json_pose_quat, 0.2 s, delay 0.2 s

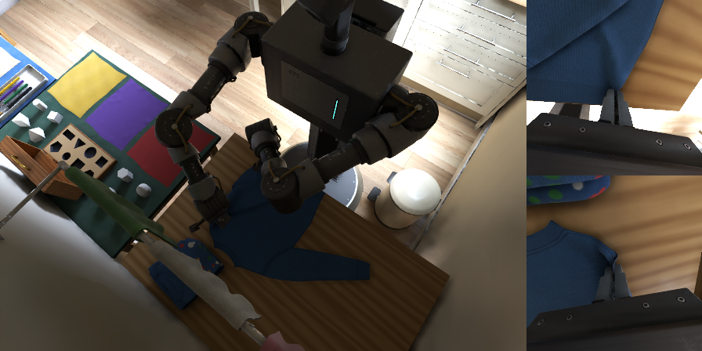R 541 -123 802, 0 -19 -98, -1 -98 19, 4. L 248 -127 803, 0 -19 -98, -1 -98 19, 3. Base. Camera 618 267 1949, -25 -28 -93, -60 79 -8
{"right": {"position": [0.541, -0.123, 0.802], "rotation": [0.095, 0.995, -0.004, -0.002], "gripper": 0.004}, "left": {"position": [0.248, -0.127, 0.803], "rotation": [0.096, 0.995, -0.004, -0.002], "gripper": 0.003}, "base": [0.000, 0.000, 0.000]}

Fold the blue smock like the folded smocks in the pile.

{"right": {"position": [0.541, -0.129, 0.819], "rotation": [0.116, 0.993, -0.005, 0.009], "gripper": 0.001}, "left": {"position": [0.248, -0.134, 0.820], "rotation": [0.125, 0.992, -0.005, -0.001], "gripper": 0.000}}
